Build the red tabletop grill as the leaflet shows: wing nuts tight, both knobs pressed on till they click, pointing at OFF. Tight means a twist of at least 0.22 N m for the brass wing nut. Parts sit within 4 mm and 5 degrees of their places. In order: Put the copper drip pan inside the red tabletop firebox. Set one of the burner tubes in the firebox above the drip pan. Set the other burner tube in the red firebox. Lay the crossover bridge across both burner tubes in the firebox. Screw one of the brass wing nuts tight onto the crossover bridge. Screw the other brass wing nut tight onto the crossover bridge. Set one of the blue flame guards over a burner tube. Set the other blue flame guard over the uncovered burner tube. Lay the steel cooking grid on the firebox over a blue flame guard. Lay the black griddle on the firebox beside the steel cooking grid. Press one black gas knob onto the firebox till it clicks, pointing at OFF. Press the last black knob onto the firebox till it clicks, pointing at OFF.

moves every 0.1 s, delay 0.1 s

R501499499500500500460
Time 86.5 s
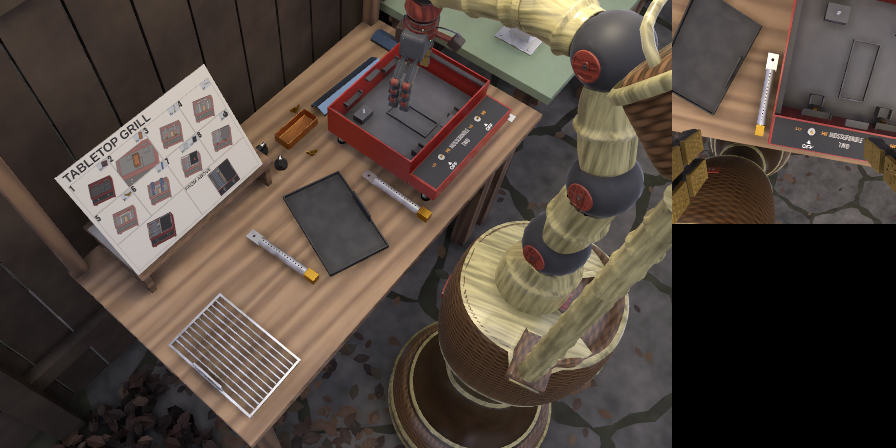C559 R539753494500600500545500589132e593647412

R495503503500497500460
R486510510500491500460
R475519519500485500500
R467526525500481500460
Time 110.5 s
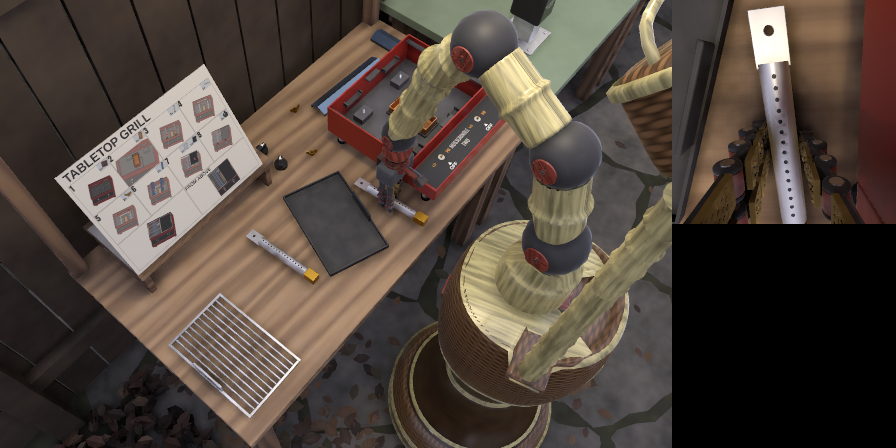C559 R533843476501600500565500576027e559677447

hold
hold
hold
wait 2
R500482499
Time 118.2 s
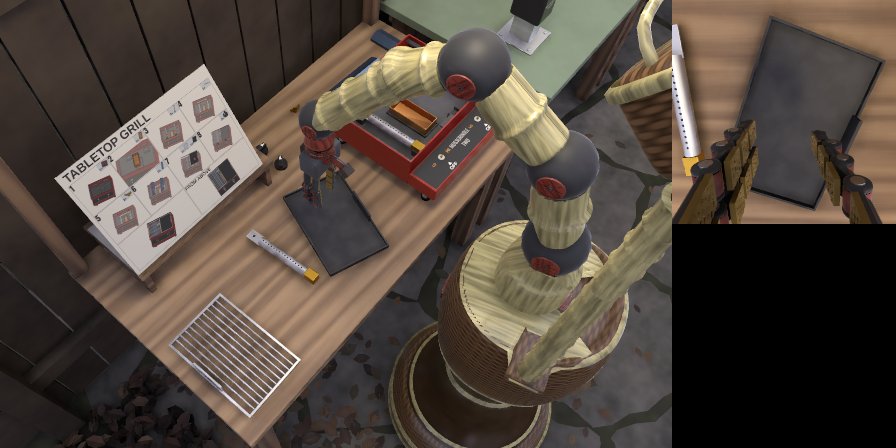C559 R485814457501600500562499578050e547669424

R470525458500499501500
R470525458
R472524460499499501500
R476521466
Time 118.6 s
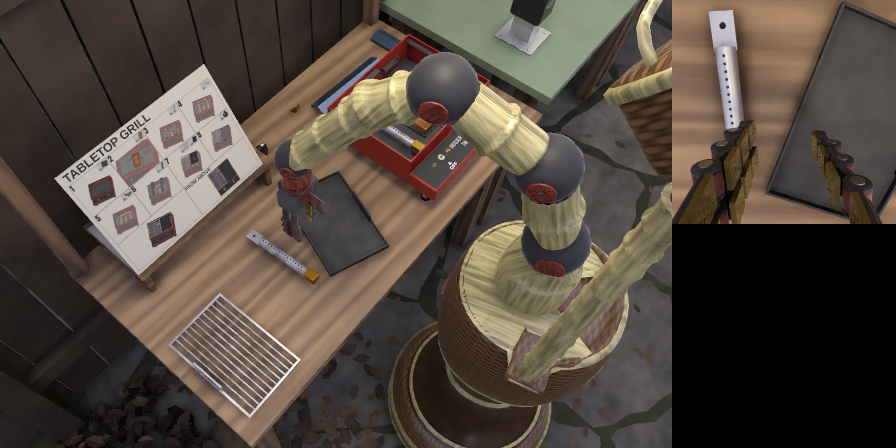C559 R472825440501600501561498579050e535676417

R482516474
R490508486
hold
hold
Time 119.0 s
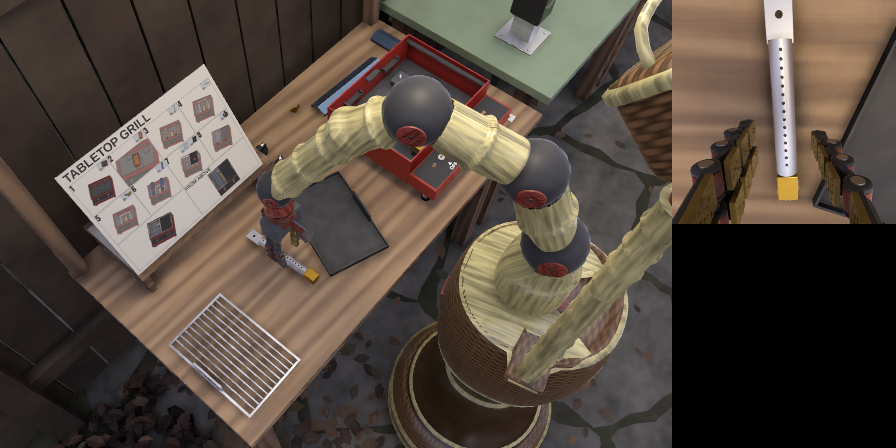C559 R466831430501600500561499579050e531680415

hold
hold
hold
hold
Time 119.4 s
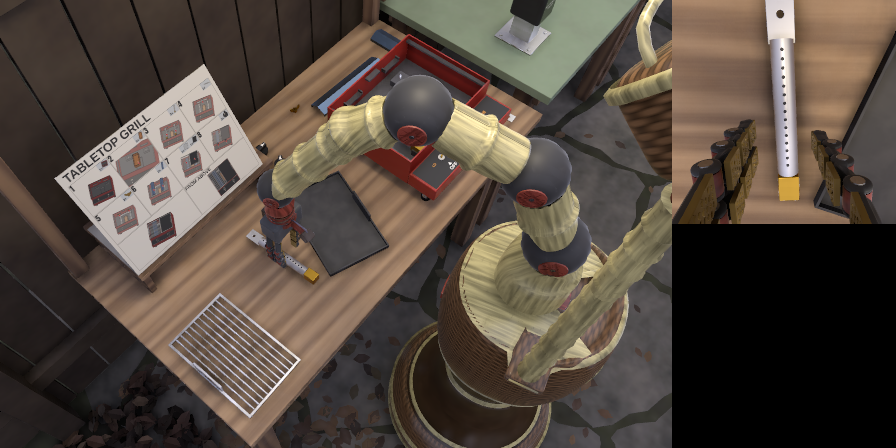C559 R466831431500600500561500579050e531680415

R502499501
R502498502
hold
R501498501
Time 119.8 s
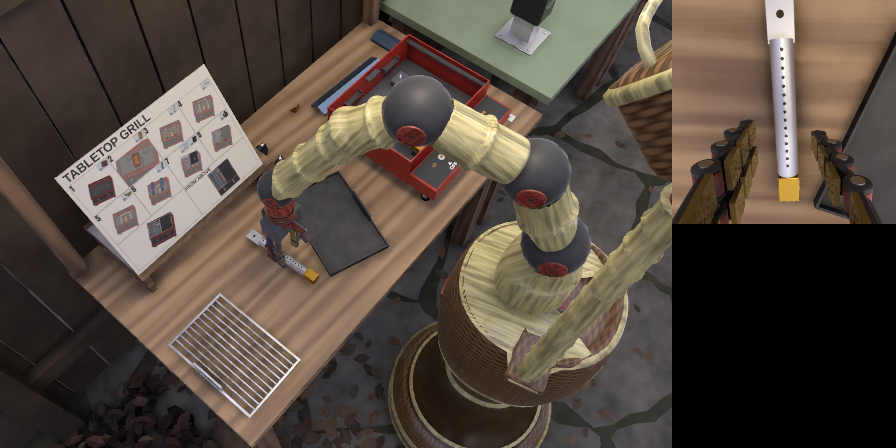C559 R466831431500600500561500579050e531680415

hold
hold
R495506505
R489515510500499500500
R489520510
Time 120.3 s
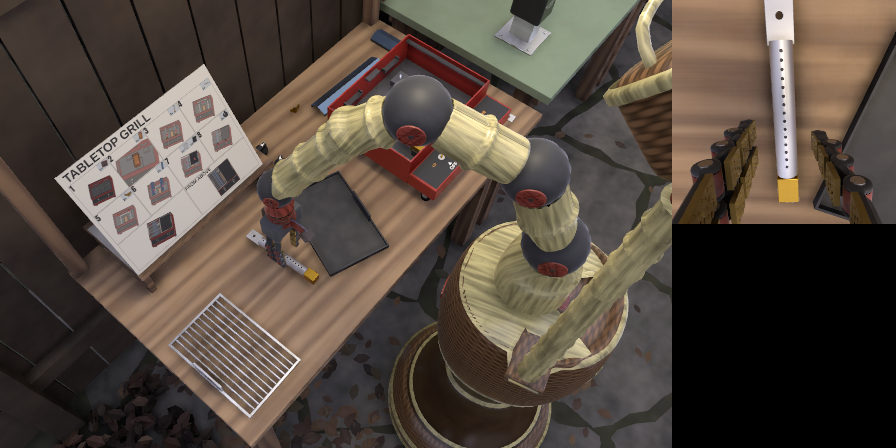C559 R465832431500600500561500579050e530681415

R494520506
R500518502
R502517501
R502510501
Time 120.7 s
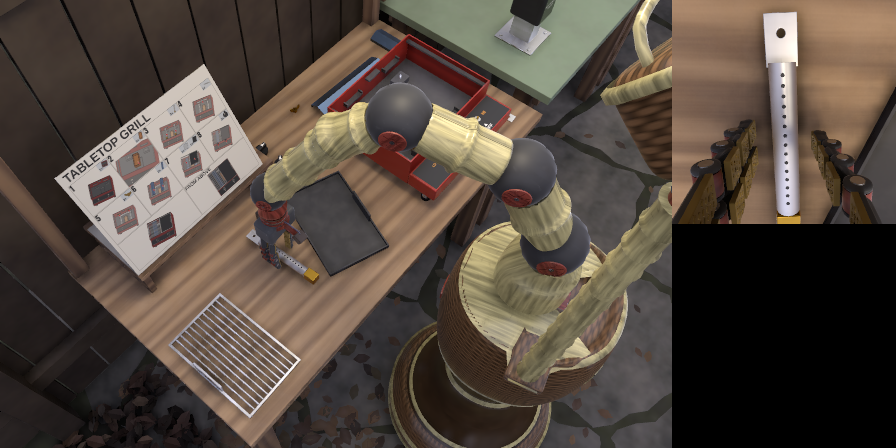C559 R462841434501600500560500580050e523689418

hold
hold
hold
hold
R501498500500500501460
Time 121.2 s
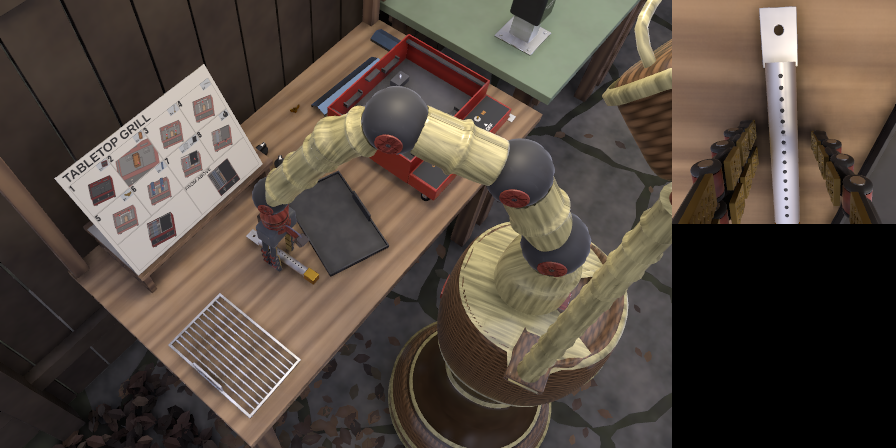C559 R462843434500600500560500580050e523690418

R501498500500500501460
R502498500500500500460
hold
hold
